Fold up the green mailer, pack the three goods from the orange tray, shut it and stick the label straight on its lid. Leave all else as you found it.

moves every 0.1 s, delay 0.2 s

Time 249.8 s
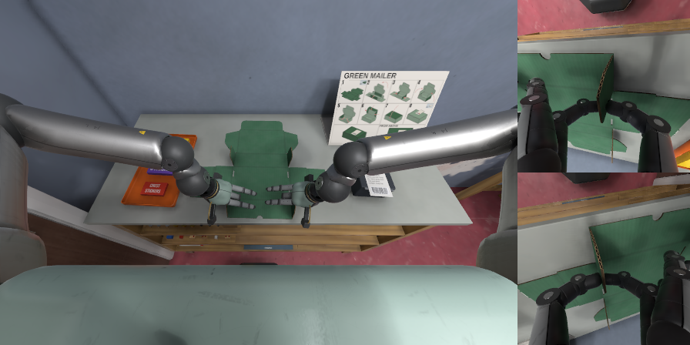C557 R532648319478594528403476504000t500488629i523590639m500505630r477590640e616550306 L476649320522595523403519516000t500512629i523411640m500495631r477411640e391551309 E500557

R499501507490500501500r500495503 L501500505489501500500
R499500510484500501500i500497501r500495503 L501500508484501500500r500504502
R499501512482501501500i500496502r500496502 L502500510481501499500m500526477r500504502
R499502512481501501500i500495502 L502501510481501499500
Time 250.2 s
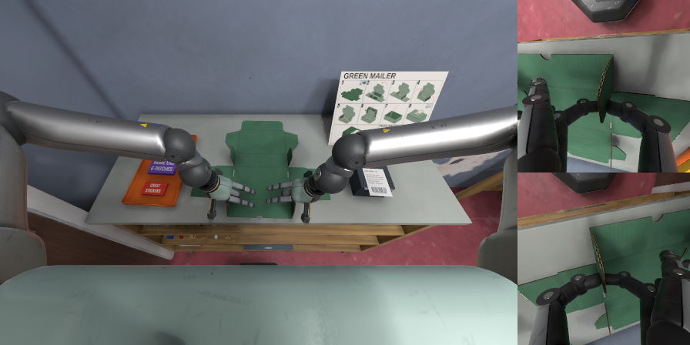C557 R532648321478596517403477507000t500488629i523585642m500505630r477585642e615549307 L476649322522597513403520514000t500511629i523413641m500495631r477417643e392550310 E500557

R499502512481501501500i500495502r500498501 L502502510481501499500e515498509
R498503511482501501500i500496502r500497501 L502502509482501499500
R498504512488501501500 L502503509488500499500t500483489r500502501
R499505512 L502504510495500499500
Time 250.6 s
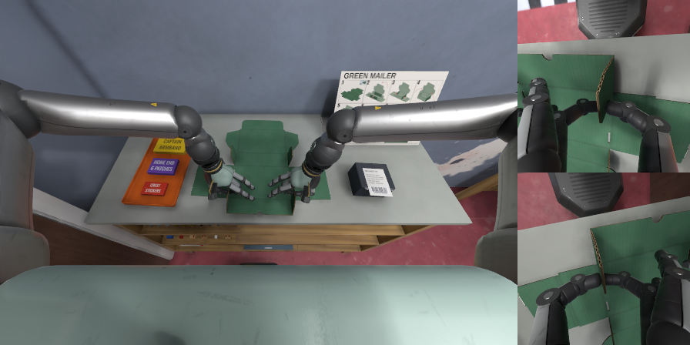C557 R532647325478597490403479513000t500489628i523579644m500505629r477582644e612547309 L476648326522597486403523509000t500511628i523413641m500494631r477421645e396548313 E500557

R499507512500501501500r500498501 L502506511
R498509513502501501500e495502504 L502508512501501499500
R498511513502501501500 L501510512502501499500
R498513513502501501500 L501512512502501499500
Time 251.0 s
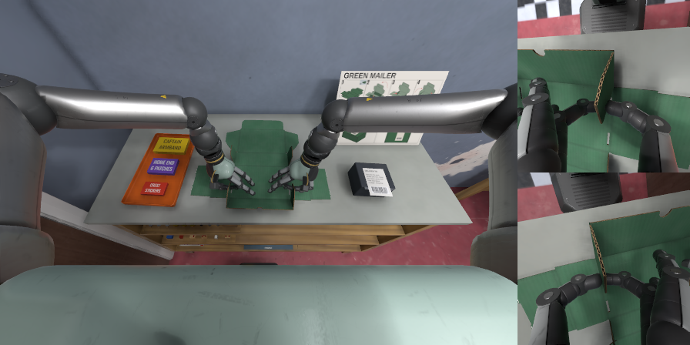C557 R532648330477596484403480515000t500489627i523578645m500506630r477579645e609547312 L476649331522595479403523507000t500511629i523413641m500495630r477422645e400548316 E500557

R498515510502501501500t500515491m500474478 L501513511502501499500
R499515507503501500500 L501513508503501498500
R499514504t500514493 L501513506503500498500
R498513502502501501500 L500512503502500499500
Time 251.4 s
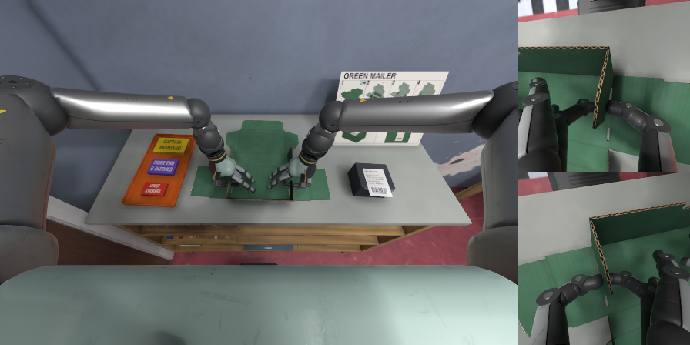C557 R532652335477596487403479514000t500490625i523578645m500507631r477578645e607549312 L476653335521596481403523508000t500511629i523413641m500495630r477422645e403550316 E500557

R498512502502501501500t500514494m500473476 L501512502502500499500
R499510502 L502510501
R499507500 L501507499
hold
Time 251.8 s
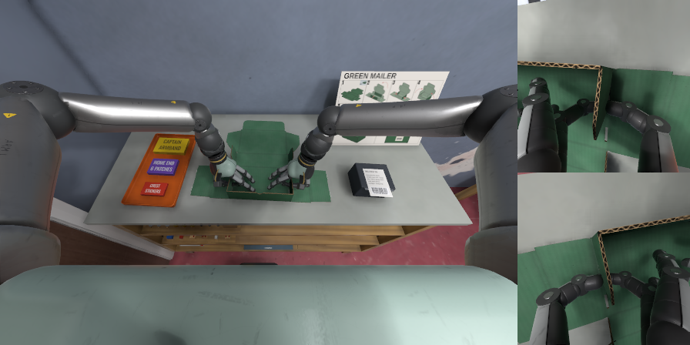C557 R532657337477597489403479514000t500490626i523578645m500506631r477578645e606551313 L476657338521596483403523509000t500511628i523413641m500495630r477422645e404552317 E500557

Rm500472474
R498502498
Rt500510496m500477482 Lt500487492i500499499m500521484
R498501498t500503499m500491495 L501501498t500495498m500508496
Rt500499500m500499500 Lt500501500i500499500m500501500
R499500498m500500499 L501500498i500498499m500500499
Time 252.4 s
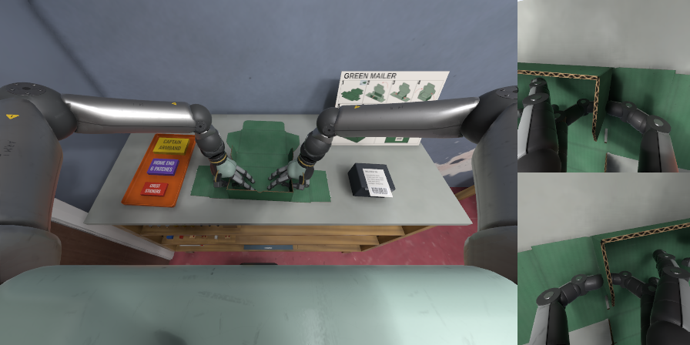C557 R532658337477597489403479514000t500490626i523578645m500506631r477578645e605552313 L476658338522596484403523509000t500511628i523413641m500495630r477422645e404553316 E500557

R499499498t500499500m500501500 L501499498t500501500m500500499
R500498498t500499500 L500498498t500501500m500499500
R500497500500500500500t500497500m500503500 L500497500t500503500m500497500
R500494508499500500500t500492501i500508496m500509499r500508496 L500494507498500500500t500508500i500495497m500491500r500492496
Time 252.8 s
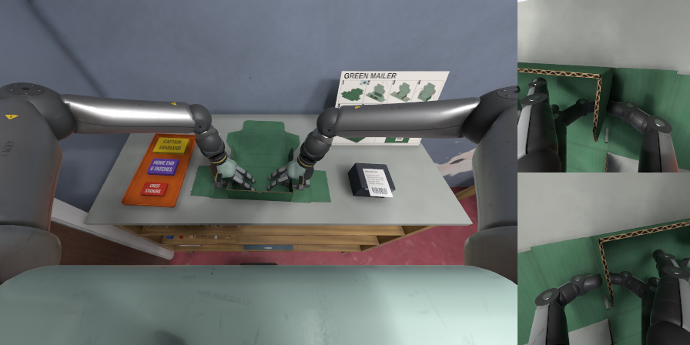C557 R532657337477597489403478514001t500489626i523578645m500508632r477578645e606552312 L477658338522596484403524509001t500512629i523413641m500494630r477422645e404553316 E500557

R500490515497500500500t500488503i500514492m500512499r500514492 L500490515497500500500t500510500i500493495m500488500r500486492
R500489519496500500500t500487502i500516491m500513499r500516491 L501489519496500500500t500512501i500489491m500487500r500486492
R500489519496500500500t500487502i500513491m500512500r500513491 L501489519496500500500t500512501i500491493m500488500r500487491
R500489518496500500500t500489502i500511491m500509500r500511491 L501488519496500500500t500510500m500489500r500488491
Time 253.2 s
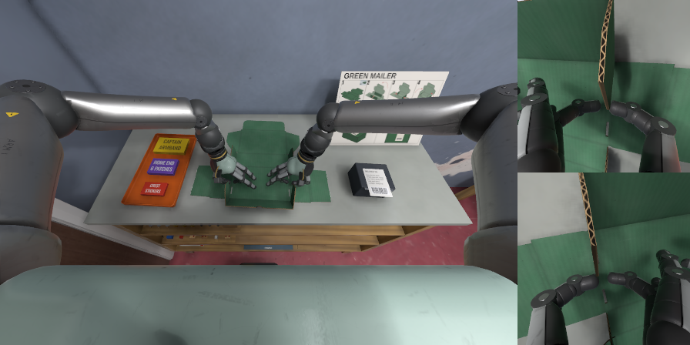C557 R532655340477596487403479515015t500483627i523584642m500515631r477584642e604551314 L477656341522596482403524508014t500518629i523410640m500487630r477416642e405552317 E500557

R500488518496500500500t500493502i500505496r500505496 L500488518496500500500t500506500m500493500
R500488519496500500500t500497501i500507494r500507494 L500489518496500500500t500502500r500494495
R500490517496500500500t500501500e482493510 L500490517497500500500i500496497
R500494510 L501493510498500500500e516495505
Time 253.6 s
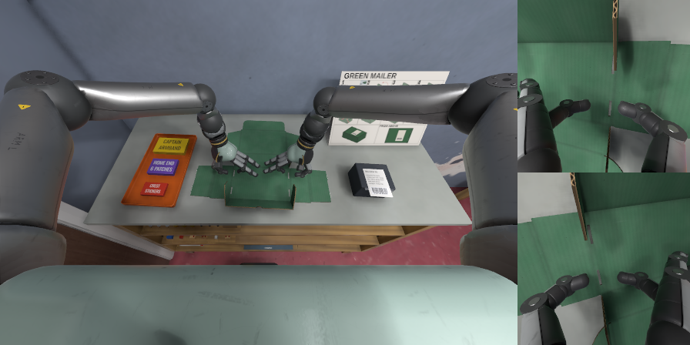C557 R532650348477595481403479516039t500470629i523596635m500527631r477596635e599548316 L477651349522594475403525507038t500529629i523404635m500474630r477400632e412549320 E500557

R500497503i500503497r500504497 L500497502i500496497
Li500496496
Ri500503497r500502498
Li500496497
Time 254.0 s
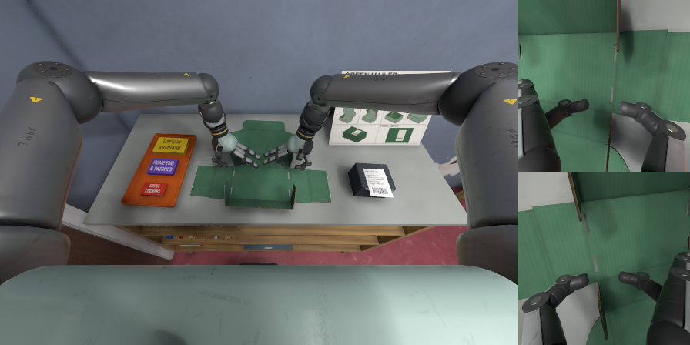C557 R532647353476594477403480517039t500471629i523600631m500527631r477601631e594546318 L477648354522593472403525506040t500530629i523401632m500472630r477398630e417547321 E500557

Li500498498
R500500499 Li500496497
R501501499 L500499499
Li500499499
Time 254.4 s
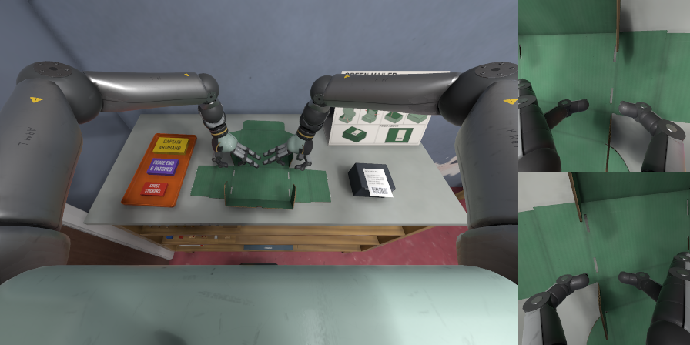C557 R532647353476595478403480517039t500471629i523600632m500527631r477603629e594546318 L477648354522593472403525506040t500530629i523399631m500472630r477398629e417547322 E500557

hold
Li500499499
hold
R500499505 L500499506i500497497
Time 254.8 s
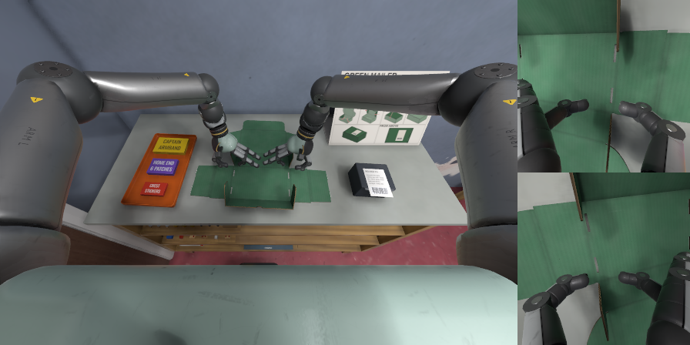C557 R532648353476595478403480517039t500471629i523600632m500527631r477603629e594546318 L477648354522593472403525506040t500530629i523399631m500472630r477398629e417547322 E500557

R501499515500501500500 L501499518500501500500
R501499523500502500500t500504500i500503498m500496500 L502499527500502500500t500496500i500498498m500503500
R502500526500503500500t500505500m500495500 L503500530500502500500t500494500m500505500
R501500519m500495500 L502499523t500495500
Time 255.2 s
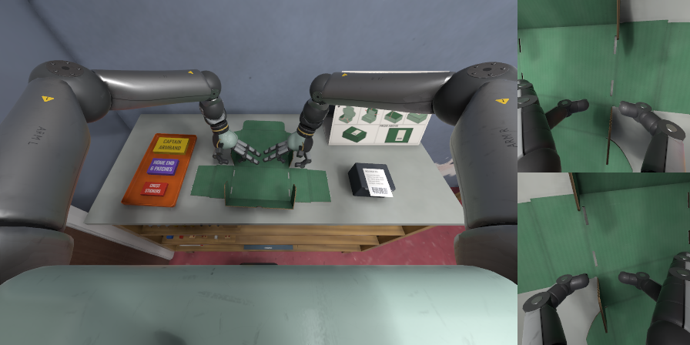C557 R533648358476595478404480518039t500471629i523600631m500527631r477603629e592546319 L477648360522593472403525507039t500530629i523399631m500472630r477398629e421547323 E500557

R500499508t500504500m500495500 L501498510501501501500t500496500m500505500
Rm500495500 Lm500505500
Rt500503500m500496500 Lt500498500m500505500
Rt500503500m500495500 Lt500497500m500505500
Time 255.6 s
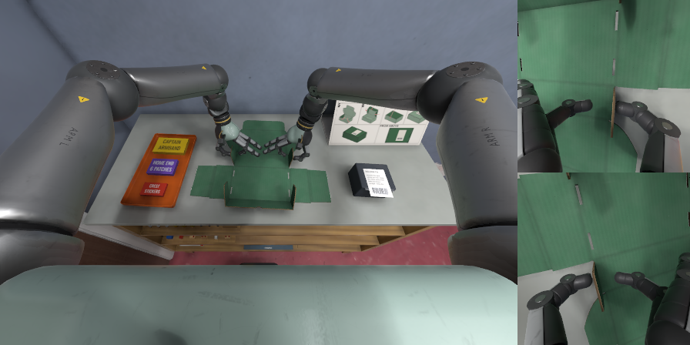C557 R533648365476594478404480520028t500476629i523602629m500521631r477603629e586547321 L478648368521593471403524509029t500524629i523400631m500478630r477398629e433548324 E500557

Rt500504499m500495500 Lt500496499m500505500
Rt500504499m500495500 Lm500505500
Rt500504499m500495500 Lt500496499m500505500
Rt500504500m500495500 Lt500496500m500505500
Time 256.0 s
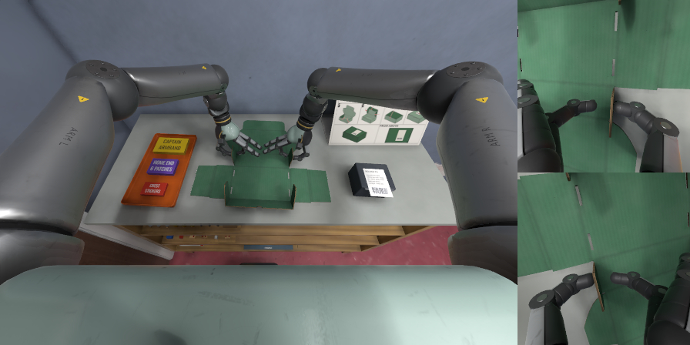C557 R533648365476595478404480520019t500479629i523602629m500516631r477603629e586547321 L478648368521594472403524509020t500522629i523400631m500484630r477398629e433548325 E500557

Rt500504500m500495500 Lt500496500m500505500
Rt500504500m500495500 Lt500496500m500505500
Rt500505500m500495500 Lt500496500m500505500
Rt500505500m500495500 Lt500495500m500505500
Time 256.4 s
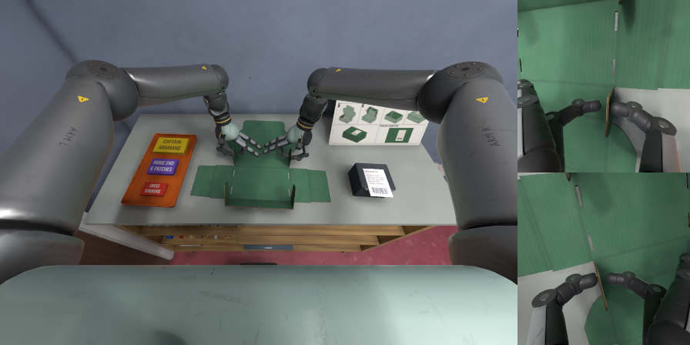C557 R533648365476595478404480520010t500483629i523602629m500510631r477603629e586547321 L478648368521594472403524509010t500518629i523400631m500490631r477398629e433548325 E500557

Rt500505500 Lt500495500m500504500
Rt500505499 Lt500495499
Rt500506495i500498502m500490493r500497502 Lt500497498i500498498m500505497
Rt500512491i500494505m500480484r500494505 Lt500491494i500501500m500515489r500504504
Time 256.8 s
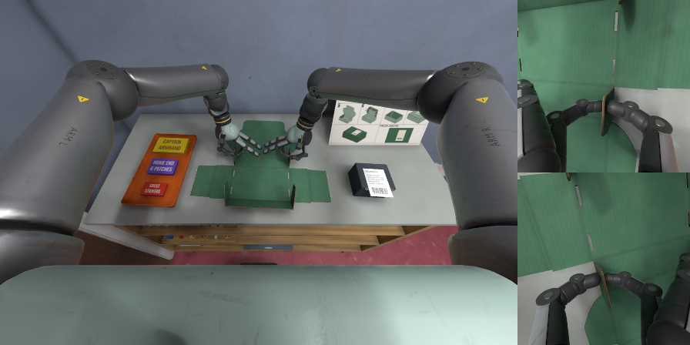C557 R533648365476595478404480520002t500487630i523602629m500506632r477603629e586547321 L478648368521594472403524509002t500514630i523400631m500494631r477398629e433548325 E500557

Rt500517487m500473476r500494505 Lt500485489i500504503m500524480r500506505
Ri500494505r500494505 Lt500483487i500506504m500525478r500506505
Rt500518487i500494505m500473478r500494505 Lt500482487i500505503m500526478r500506505
Ri500493505r500493505 Li500503502m500525479r500506505
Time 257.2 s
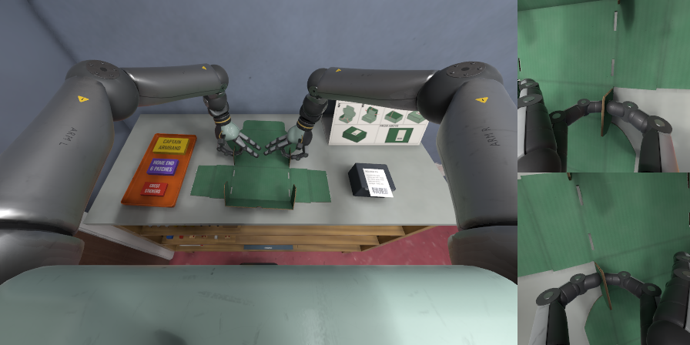C557 R533648365476595478404480520000t500488629i523597633m500505630r477597634e586547321 L477648368520594472403524509000t500513629i523405636m500496630r477402633e433548325 E500557

Ri500493505r500493504 Lt500482487r500507505
Ri500494504m500474477r500493504 Li500499499
R498499498501501501500i500494503r500493504 L502500496501501499500
R498500497503501501500r500493504 L501501495503501498500r500504502
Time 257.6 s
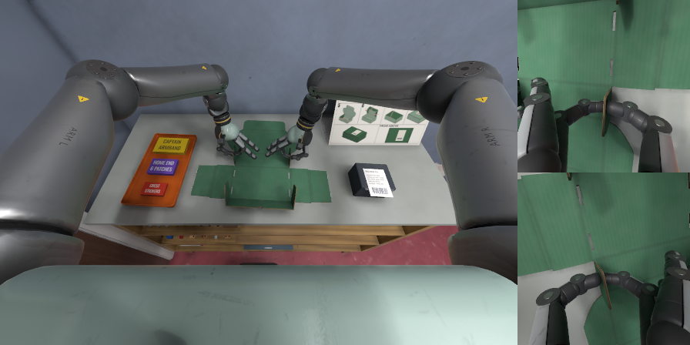C557 R533648365477595478404481519000t500488629i523590639m500504631r477589639e586547321 L477648368520594472403523509000t500513629i523413641m500497630r477409639e433548325 E500557

R499501495508501500500i500496502r500493504 L500502492507501498500
R498501492514501500500i500495503r500494503 L500502489513501499500r500504502
R498500489518500500500i500494503 L501502487517501498500r500505503
R498501489519501500500 L501503486518501498500
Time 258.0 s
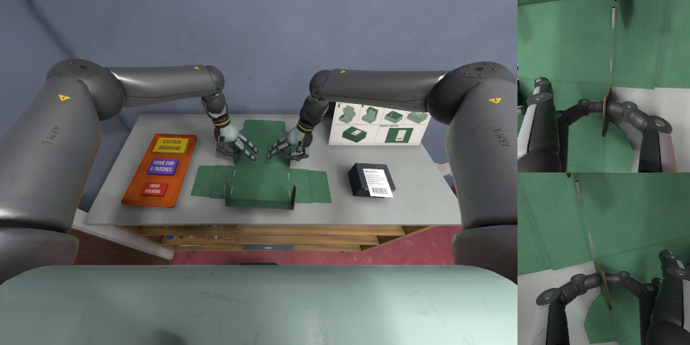C557 R533648364477596486404480518000t500488629i523584642m500505631r477581644e590547320 L477648367521596479403523511000t500513629i523416643m500497630r477414641e427547324 E500557

R498501489519501500500e527501486 L501504486518501498500
R498502490519501501500e523501487 L501505487519501498500e469501487
R498503489515501501500 L501506486515501498500e476502489
R498504488508501501500 L501508485507501498500
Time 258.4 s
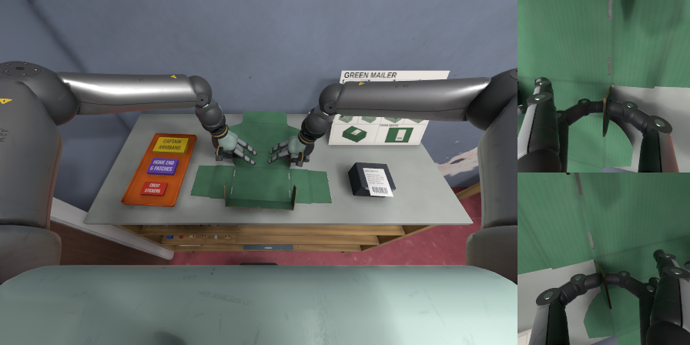C557 R533647361479597513403477512000t500488629i523579645m500505631r477578645e603545315 L477647364522597506404521517000t500513629i523416643m500496630r477418644e409545319 E500557

R498506488 L501509485
R497508487499500501500 L501512485498501499500
R498510486498500501500 L501514483
R499513485497500501500 L501516483497502500500
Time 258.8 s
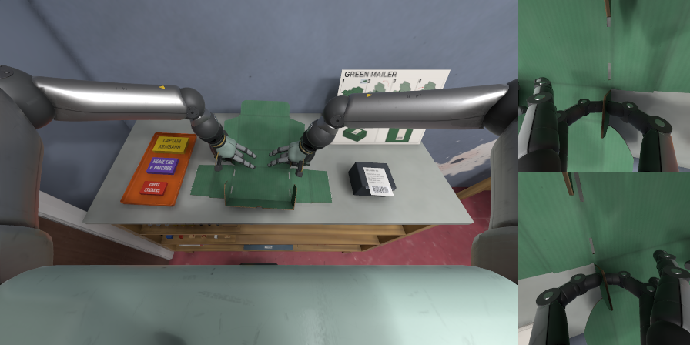C557 R533647357479595523403476510000t500488629i523579645m500505631r477578645e608545311 L477647360523596517404520519000t500512628i523416643m500496630r477418644e401545316 E500557

R499514488 L501518485496502500500
R499514490497501502500 L501519488t500484491
R500514492e501505500 L501519491497501500500
R500514495498501501500e500505501 L501518493497501500500t500485494m500528477
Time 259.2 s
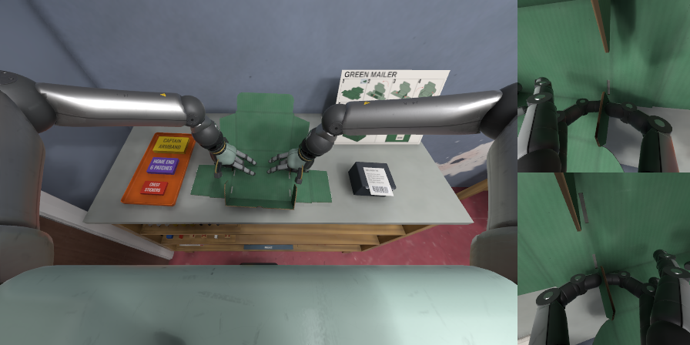C557 R532651352479596520403477510000t500488629i523579645m500505630r477578645e608548312 L477650355523596514404520518000t500510625i523416643m500494631r477418644e401547316 E500557

R499512497498500501500 L501516495
R498510496 L500514495
R498506497 L501510496
Lt500485491
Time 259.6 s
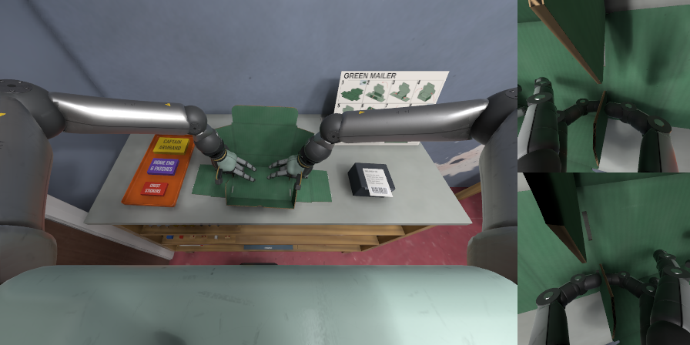C557 R533658349479596518403477511000t500488628i523579645m500504631r477578645e608551311 L477657352523597511404521518000t500510625i523416643m500494631r477418644e401551315 E500557

hold
Rt500517489i500499500m500473476r500499500
L501504498
R497501500499498501500 L500504496499499499500
R495501503499494501500 L498504493499496499500
R493500507500491501500 L496504489498493500500
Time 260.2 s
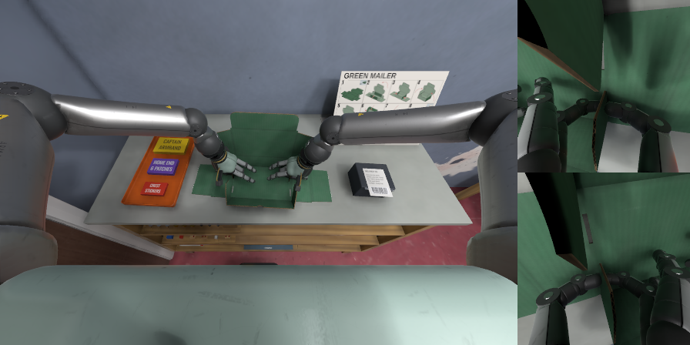C557 R532659349479596518403477511000t500489628i523577645m500504631r477577645e608552311 L477658351523597512404521518000t500510626i523416643m500494631r477418644e401552315 E500557

R491500509500489501500 L494504486498490500500
R490501509499488501500 L494504484499489500500
R489501510500488501500 L494504483499489499500
R489500509500489501500 L495504485499490499500
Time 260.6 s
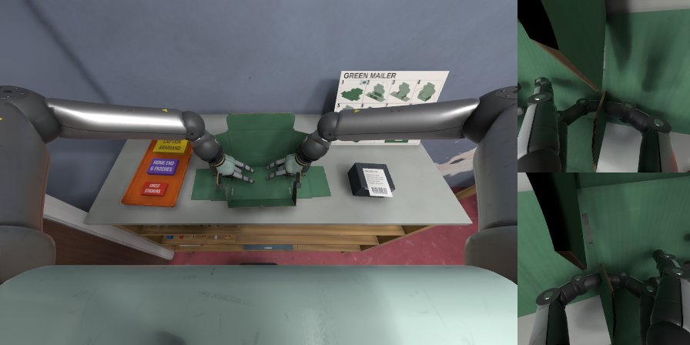C557 R530659352477596515403477499000t500489628i523577645m500505631r477577645e606552313 L475658348521597514402521505000t500510626i523416643m500494631r477418644e398552314 E500557

R490500507500490501500 L496504487499492500500
R493500505499492501500 L498504490499494500500
R496500502
hold
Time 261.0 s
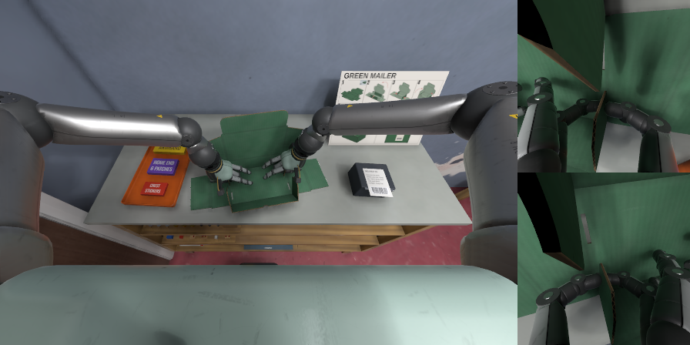C557 R527659355475596511404477485000t500488628i523577645m500505631r477577645e602552315 L473658343519597517403521491000t500510626i523416643m500494631r477418644e395554312 E500557

R498500499500499501500
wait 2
Rm500473474 B496501500
B485503500
B469506500
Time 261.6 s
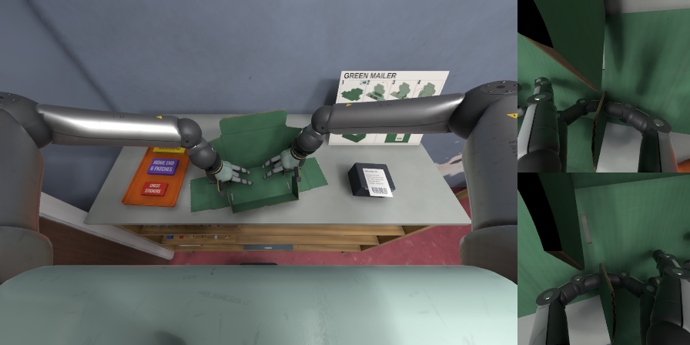C557 R527659356475596511404477484000t500488628i523577645m500505631r477577645e601551315 L472658343519597517403521489000t500510626i523416643m500494631r477418644e395554312 E500557

Rt500516490 B456508500
Lt500485491m500528478 B449509500
B448510499
R498501500 B454509499
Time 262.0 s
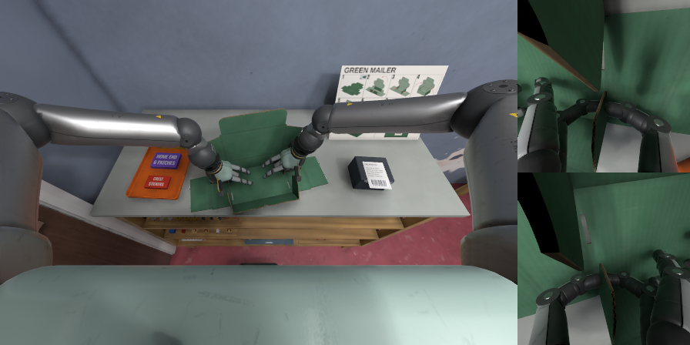C558 R526659355475596511404476484000t500488628i523577645m500505631r477577645e601551313 L472658342519597517403521489000t500510626i523416643m500494631r477418644e395553309 E500557

B465506500
B481503500
hold
hold
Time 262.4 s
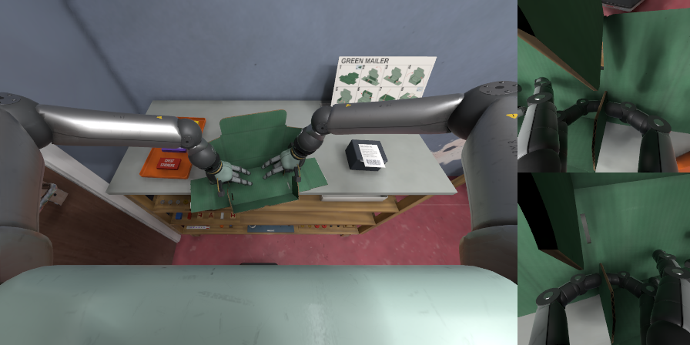C557 R527659357475596511404477484000t500488629i523577645m500504631r477577645e601552317 L473658344519597517403521490000t500510626i523416643m500494631r477418644e396554314 E500557

hold
hold
hold
R498499497t500513493m500478482 L501503498499501502500
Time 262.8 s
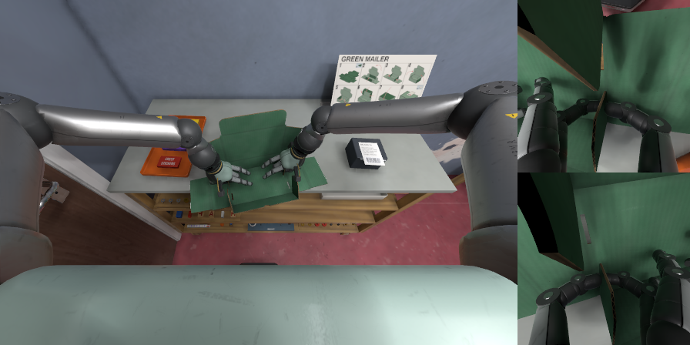C557 R526659356475596511404477484000t500488628i523577645m500504631r477577645e601552315 L472658342519597516403521489000t500510626i523416643m500494631r477418644e395554312 E500557

R498497498t500504498m500491495 L501503498499501505500
R499496499t500500499m500499500 L501502499499501506500t500484489m500527479
R499493499t500500499m500500499 L501502499498501506500
R501480497t500500499m500501499 L501501499498500505500
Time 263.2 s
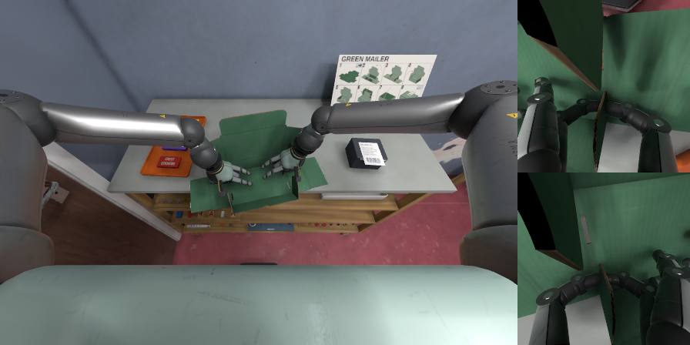C557 R526658356475596511404477484000t500488629i523577645m500504631r477577645e601551316 L472658342515597516402517489000t500510626i523416643m500494631r477418644e398553313 E500557

R503466496t500499499m500501499 L501501498498500505500
R505459496t500497499m500502499 L501501498499501504500
R505461496t500493500i500508496m500509499r500508496e508477494
R503476497t500491501i500514492m500512500r500514492
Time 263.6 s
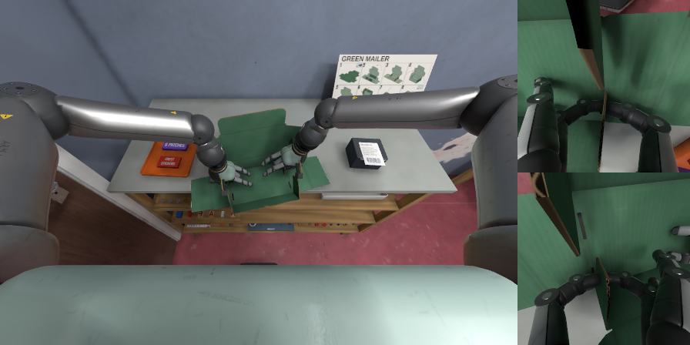C557 R527650355474596510404476483002t500486629i523577645m500506631r477577645e604547314 L472658342508599514401509489000t500510626i523416643m500495631r477418644e403552316 E500557

R500492498t500489500i500514492m500513500r500514492
Rt500489500i500513492m500512500r500513492
R500500500t500491500i500510494m500510500r500510494
Rt500495500i500508494r500508494
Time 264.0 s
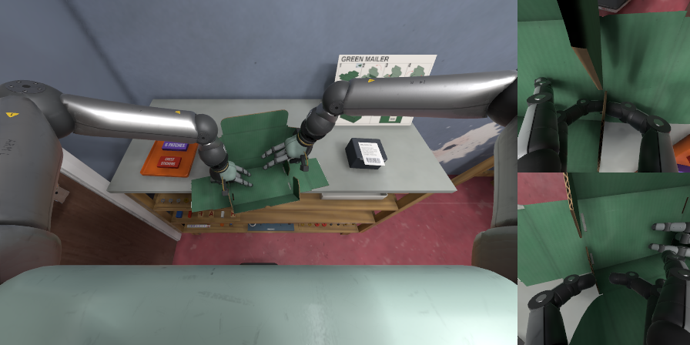C557 R528640354474596510404476483021t500478629i523589639m500517631r477589639e606541312 L472658342506599514401508490000t500510627i523416643m500495632r477418644e404552317 E500557

Rt500498500i500506495r500506495
Rt500499502m500502501
Rt500493509i500497502m500508507r500499501
Rt500480516i500486510m500524515r500489507
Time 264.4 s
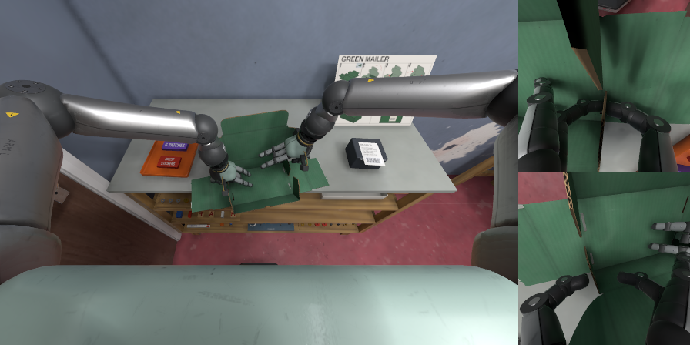C557 R528640354474596510404476483038t500471628i523600632m500526631r477598633e606541312 L472658342506599514401508490000t500510627i523416643m500495632r477418644e404552317 E500557

Rt500467516i500478514m500536515r500481512
Rt500463509i500478513m500537508r500482510
Rr500485507 Lt500484487m500526480
Rt500484498m500511499
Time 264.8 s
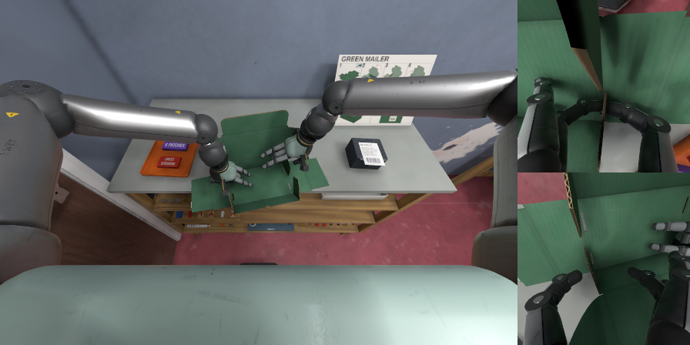C557 R528640354474596510404476483079t500453644i523589639m500549646r477589640e606541312 L472658342506599514401508490000t500510627i523416643m500495632r477418644e404552317 E500557

hold
Ri500498500
R500499498498501501500t500501499i500496500m500498500r500497500
R502497496493504505500t500506500i500494500m500494500r500494500 L500499499
